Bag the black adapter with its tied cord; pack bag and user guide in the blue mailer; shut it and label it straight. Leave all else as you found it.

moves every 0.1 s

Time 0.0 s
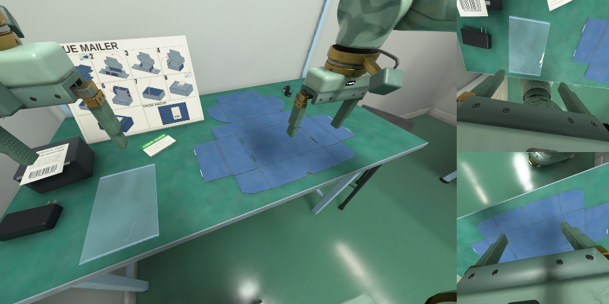C547 R550556321500600500404500473110e613506286 L445543290501600501596499527110e391493241 E485546

R500499499 L500499499
R500498499 L500498499
R500493499e501499500 L500493499e502493497
R500487499e501495500 L501487498e503487495
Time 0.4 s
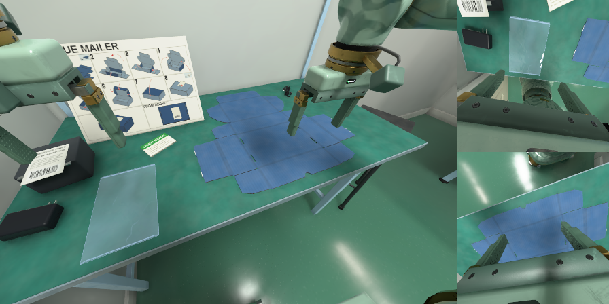C547 R549556321500600500404500473110e613507287 L445542290501600501596499527110e391493240 E485546

R501482498501500500500e501489499 L501481497501500500500e504482494
R501478498e500484497 L501478498e504479494
R500473499e499481497 L500474499e506476493
R500475499e498481497 L500475499e506477494
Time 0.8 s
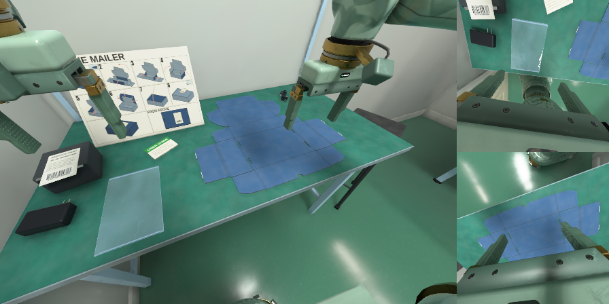C547 R548555325499600501404500473110e612508290 L444541294501600501596499527110e392492242 E485546

R500478499e499481496 L500478499e505479494
R500481499e499482496 L500481499e504480495
R500480499e499481496 L500480499e504480496
R500479499e498480496 L500478500e504479496
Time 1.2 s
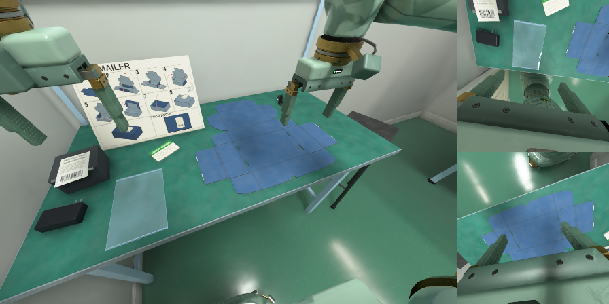C547 R547555329499600501404500473110e610509293 L443541298501600501596499527110e392492244 E485546

R500479500e498479496 L500479500e504479496
R500479500e498479496 L500479499e504479496
R500478500e498479496 L500478499e504478495
R500477500e498478496 L500478499e505478496
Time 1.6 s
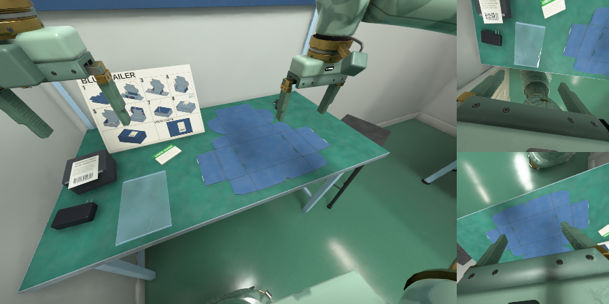C547 R546555335499600501404500473110e607510297 L442542303501600501596499527110e393493248 E485546

R500480499e498479496 L500480500e504479496
R500480500e499479496 L500480500e504480497
R500480500e499480496 L500479500e504480497
R500479500e498480497 L500479500e504480497
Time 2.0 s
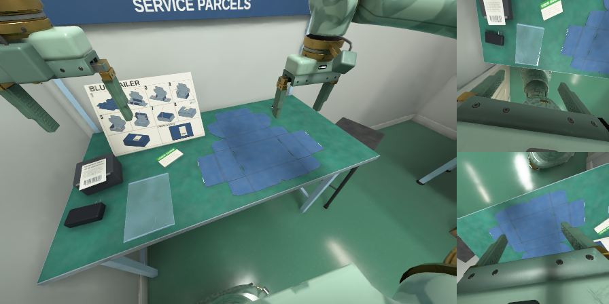C547 R545556339499600501404500473110e605511299 L441542307501600501596499527110e394493250 E485546

R500479499e498480497 L500479500e504480497
R500479500e498479497 L499479500e504480497
R500480500e498478497 L499480500e504480498
R500480500e497474495 L500480500e504480498
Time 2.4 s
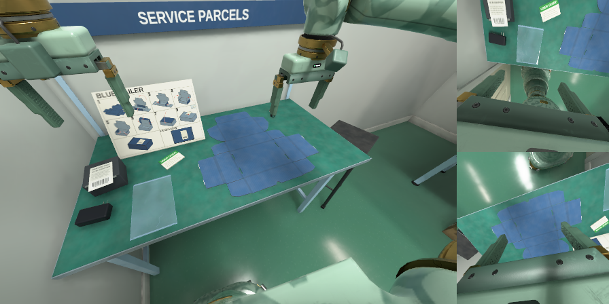C547 R543556342500600501404500473110e603511302 L439543311501600501596499527110e394494253 E485546

R500482500e496472494 L500482500e503481499
R500485500e496473495 L500486500e502483500
R500491500e497480496 L500491500500500500500e501488500
R500497500499500500500e498490498 L500497500
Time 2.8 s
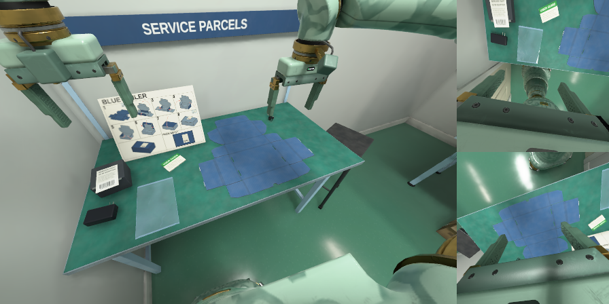C547 R543558345500600501404500473110e601507302 L439545314501600501596499527110e395494255 E485546

hold
hold
L500498499500500500500
hold
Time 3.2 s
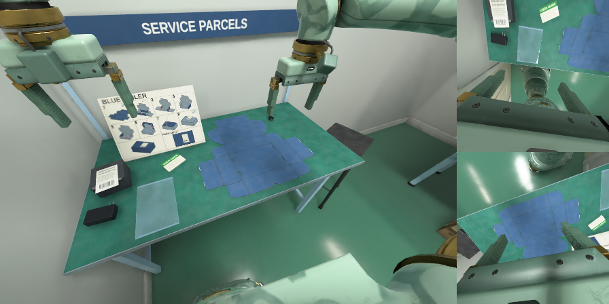C547 R543559345500600500404499473110e601507302 L439545314501600501596499527110e395494255 E485546

hold
L500499500 B500496502
B501490505
R502499500 B501483510
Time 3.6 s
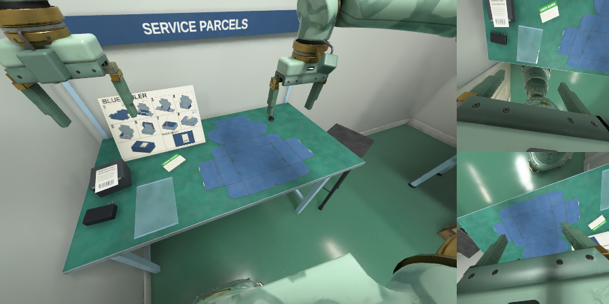C547 R543558345500600500404500473110e601507302 L439545314501600501596499527110e395494255 E485546

B501476513
B502469517
B503462520
B503457524
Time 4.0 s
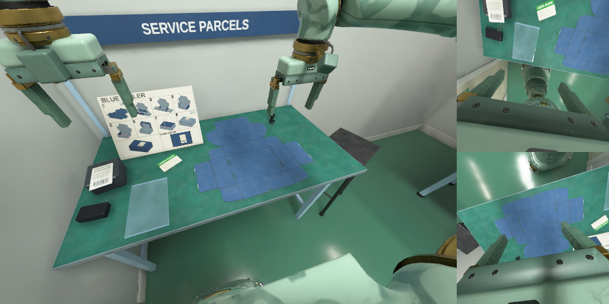C547 R543558345500600500404500473110e600507301 L439545314501600501596499527110e393494255 E485546

B504452526
B504448528
B504444531
B505442532
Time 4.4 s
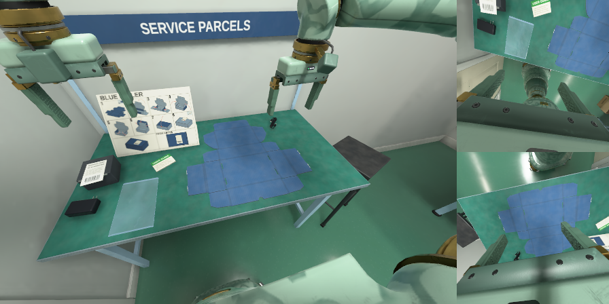C547 R543558345500600500404500473110e599507300 L439545314501600501596499527110e392494255 E485546

B505440533
B505440533
B505439533
B505440533
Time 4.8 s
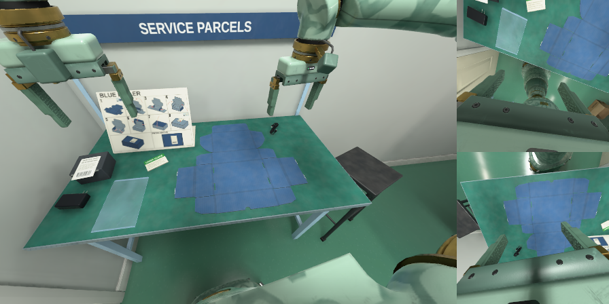C547 R543558345500600500404500473110e599507300 L439545314501600501596499527110e392494255 E485546

B505442532
B504445530
B504449528
B504453526
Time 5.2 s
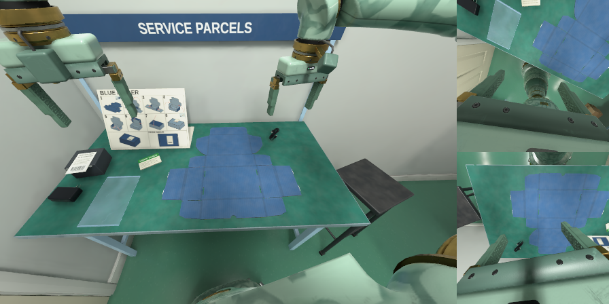C547 R543558345499600500404499473110e601507302 L439545314501600501596499527110e394494255 E485546

B503458523
B502463520
B502470516
B502477513
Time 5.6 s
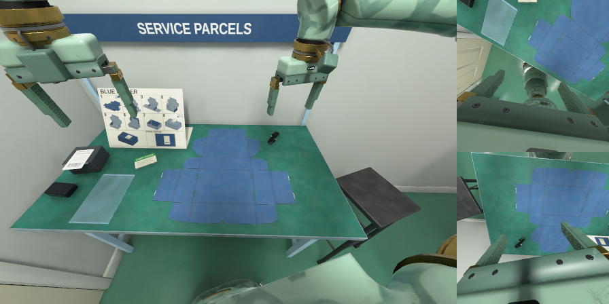C547 R543558345499600500404499473110e600507301 L439545314501600501596499527110e393494255 E485546

B501484509
B500491505
hold
hold
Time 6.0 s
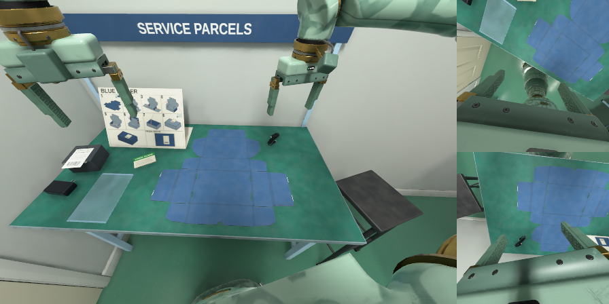C547 R543558345499600500404499473110e601507302 L439545314501600501596499527110e394494255 E485546

hold
hold
hold
hold
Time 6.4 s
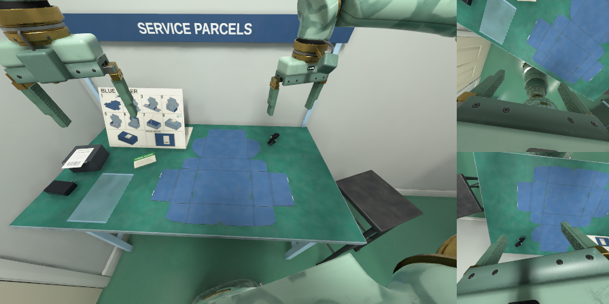C547 R543558345499600500404499473110e601507302 L439545314501600501596499527110e395494255 E485546

hold
hold
R499500499
R496501499500501502500
R491503498499502505500
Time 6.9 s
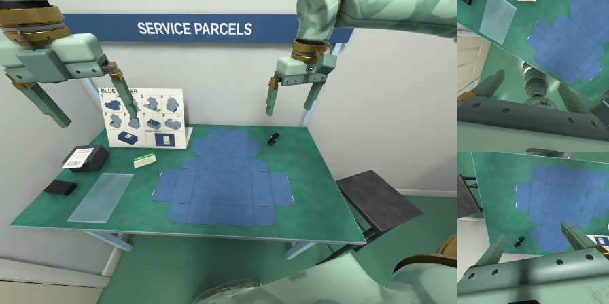C547 R542559345499600500404499473110e601507302 L439545314501600501596499527110e395494255 E485546

R486505497498503507500e501503501
R480507496498504510500e500504502
R474506495497506513500e501507503
R470506494495508516500e502510504
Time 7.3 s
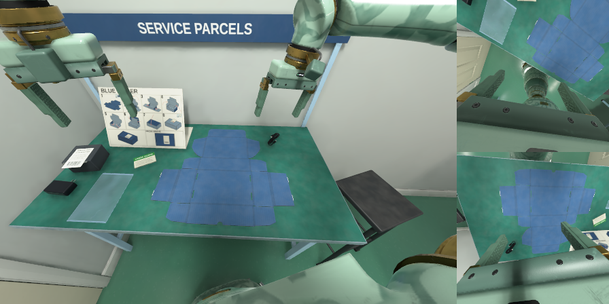C547 R532561344482598496404481481110e601509303 L439545314501600501596499527110e395494255 E485546

R465505492494510518500e503512504
R460503491492513521500e504512503
R456498490489516524500e504515504
R454493491485519526500e504516504
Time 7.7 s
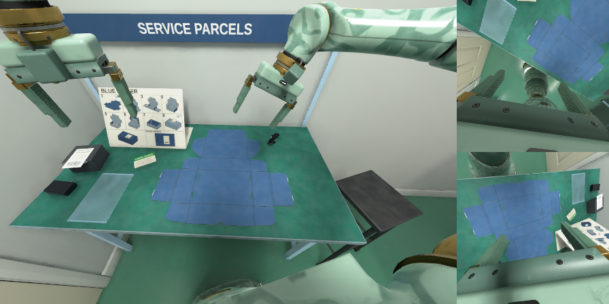C547 R517562340456589491410456501110e602514305 L439545314501600501596499527110e395494255 E485546

R454487492482522527500e503516504
R454481495478525528500e505518503
R457475500473528529500e505519503
R463471507469530530500e507519501
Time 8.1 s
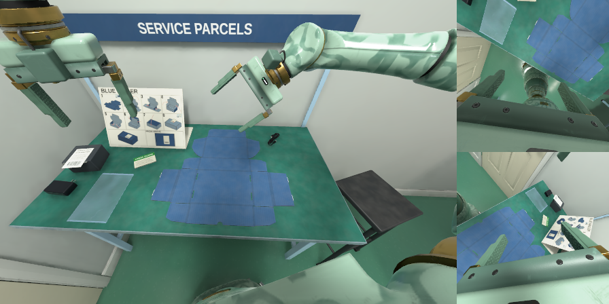C547 R496554339418557489447434553110e603521307 L439545314501600501596499527110e395494255 E485546

R470469515465532531500e506520501
R479469523461533530500
R489472532457534529500
R500479539455535529500
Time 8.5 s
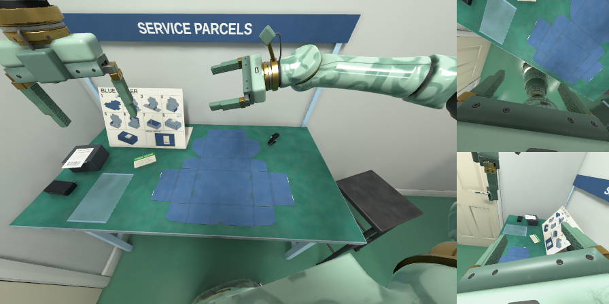C547 R489543348403522508499462592110e605528307 L439545314501600501596499527110e395494255 E485546

R511489545453535528500
R521501547452535527500
R529513547451535527500
R536526543452536525500
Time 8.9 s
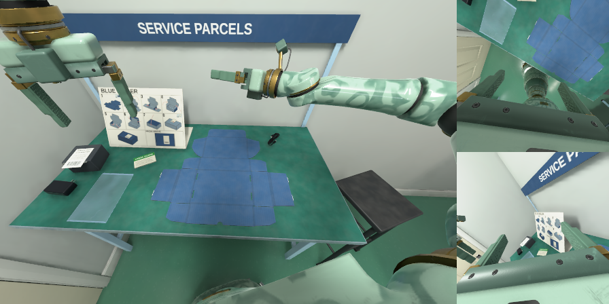C547 R498544370415505553549546574110e608536306 L439545314501600501596499527110e395494255 E485546

R541538536453536523500
R545547528455536521500
R547553518458535518500
R548556508462534515500e506515494
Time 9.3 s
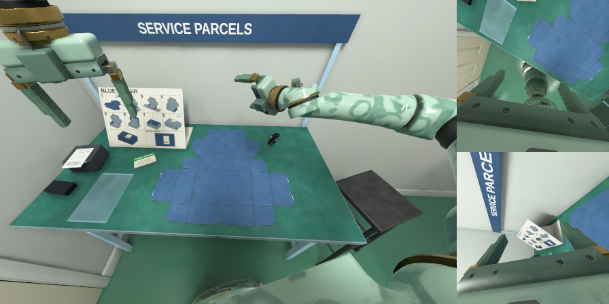C547 R517564380446529579549587502110e610542304 L439545314501600501596499527110e395494255 E485546

R547557498465533512500e507516493
R544555489468531510500e505513494
R541550482471529507500e505510494
R538545478474527504500e504508495
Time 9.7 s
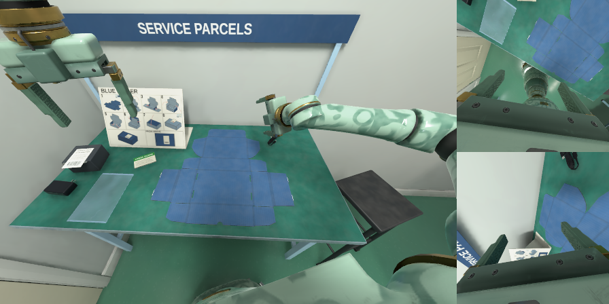C547 R534586375474559576526580446110e613548301 L439545314501600501596499527110e395494255 E485546

R534539476477524502500e503507496
R530533475481521501500e503507496
R526527476484518500500e503506496
R522521478487515499500e502504497
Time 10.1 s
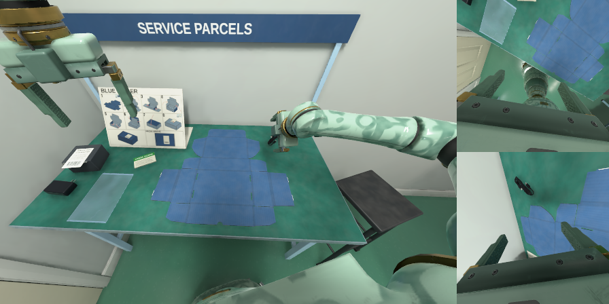C547 R546599365494578563505563423110e615551299 L439545314501600501596499527110e395494255 E485546

R518516482489512498500e501503498
R513512486492509498500e502503498
R509507490495506499500
R505504494
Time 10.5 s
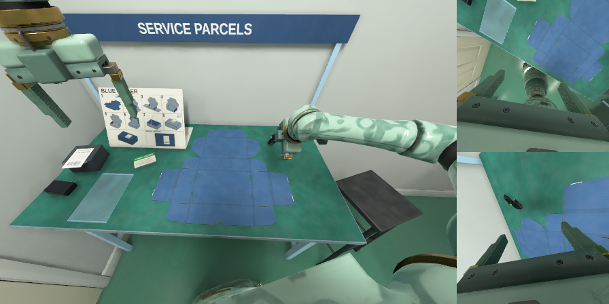C547 R551604360502583555497555417110e615552298 L439545314501600501596499527110e395494255 E485546

R502501498499501500500
R500500499
hold
hold
hold
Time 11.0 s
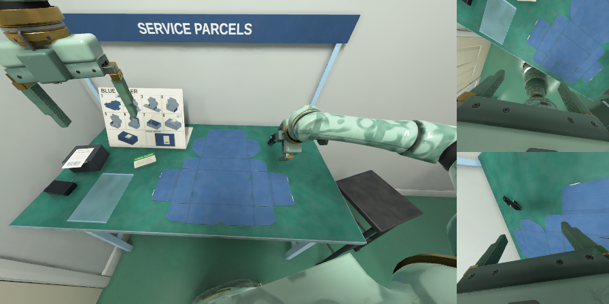C547 R552604360502584554496555416110e615552298 L439545314501600501596499527110e395494255 E485546

R500504500500500500483 L499520513503514504485
R500508500500500500467 L498540526506528508470
R500511500 L498550533507534510500
R500511500500500499483 L498549533508534510485
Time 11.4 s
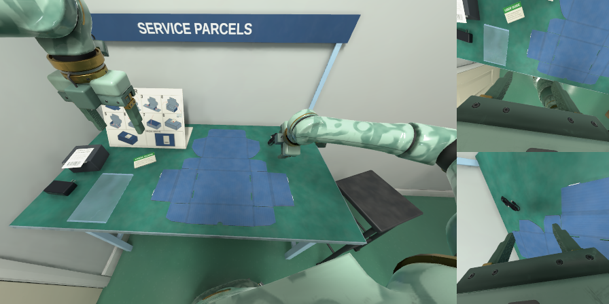C547 R552608360502584554497554416063e615553298 L438561325492599510599509489066e394504262 E485546

R500510499 L499548532508535510500
R500509499500500500484 L499548532508535510484
R500510499 L499549533509534510500
R500511500500500500483 L500549533509534510485
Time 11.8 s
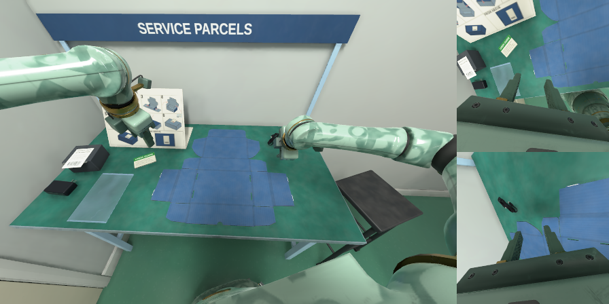C547 R551612360502584554497554416030e614555298 L438581338487595527580526446035e393521271 E485546

R500512499 L501548532508535510500
R500514499500500500484 L501548532508535511485
R500515499 L501549533509535510500
R500515500500499500497 L502549532509535510488e503539503
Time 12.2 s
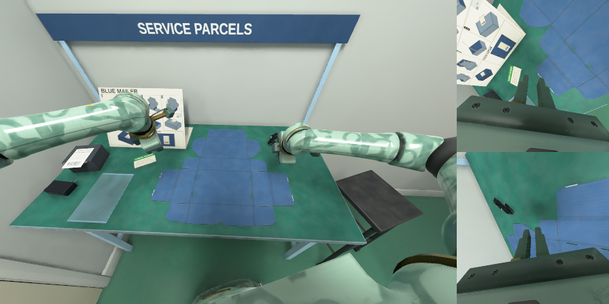C547 R551618360502584554497554416006e614557299 L438602352492590543540543419005e394540275 E485546

R500520499 L502550532508535510500e506537502
R500525499500500500494 L502552530508533509495e510537503
R501527499 L502558522506524507500e512538501
R500525499 L501560512504515505500e514535501
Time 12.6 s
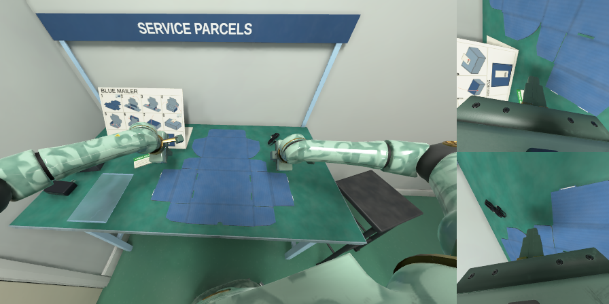C547 R552629360502584554497554416000e612561299 L439625363501585553501553415000e398555276 E485546

R500516499 L500540505503507502500
L500514501
L500501500501501500500
L500500499
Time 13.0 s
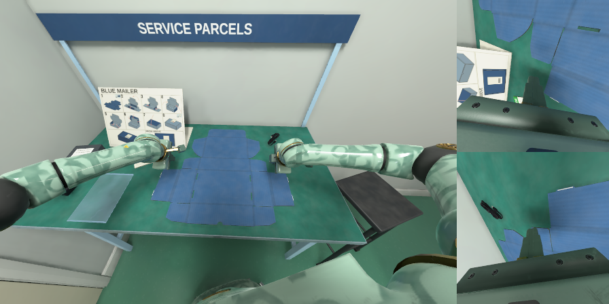C547 R551632360502584554497554416000e611563299 L439632364502584554496555416000e401561276 E485546

hold
R500502500 L500502500
R500515500 L502511499
R500528501501501500500 L504521498
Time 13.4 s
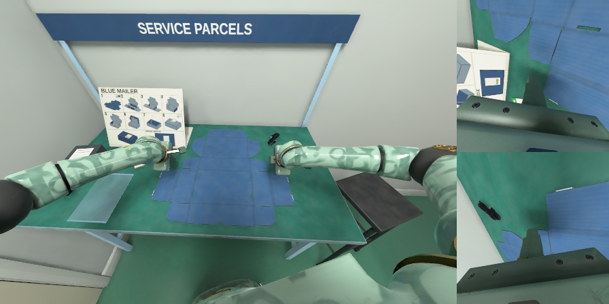C547 R551636360503584554497554416000e611564299 L440635364502584554497554416000e401562276 E485546

R500528501 L505524499
R500521500 L503520499
R500515499 L501515499
R500512499 L501512499
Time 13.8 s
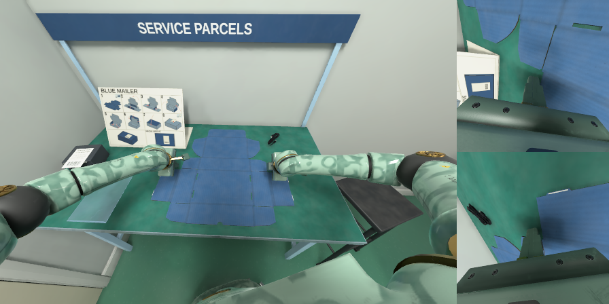C547 R552645360503584555496555416000e608569299 L441643364502584554497554416000e405567276 E485546

R500507499 L500507500
L500502499
hold
hold
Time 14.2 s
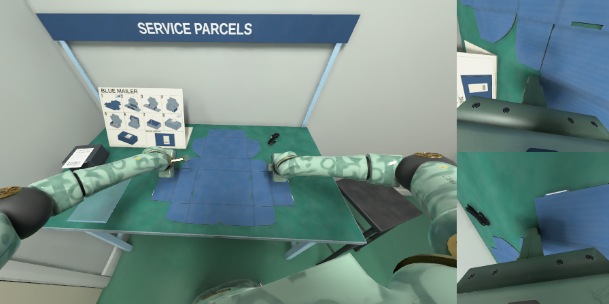C547 R551646360503583555496555417000e608570299 L441644363503584554497555416000e405568276 E485546

L500501501
R500501500 L500502501
L500501500500500501500
hold
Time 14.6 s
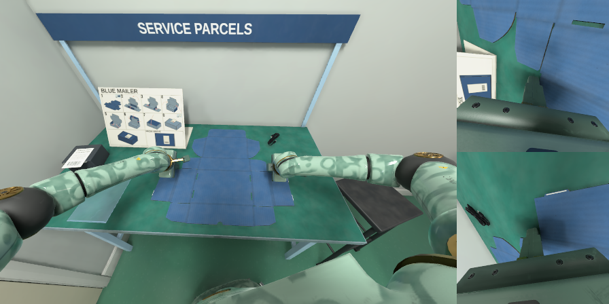C547 R552645360503583555496555417000e608569299 L441645364502584554496554416000e406569276 E485546

hold
hold
R500500500 L500501500500500499500
R500499500 L501503500
hold
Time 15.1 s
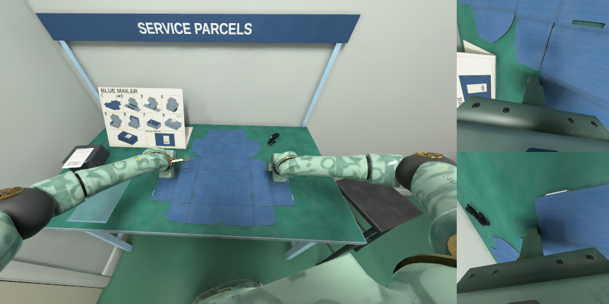C547 R552645360503584555496555416000e608569299 L441646364502584554497554416000e406569276 E485546

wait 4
R500499499
hold
hold
hold
R499501499 L500501499
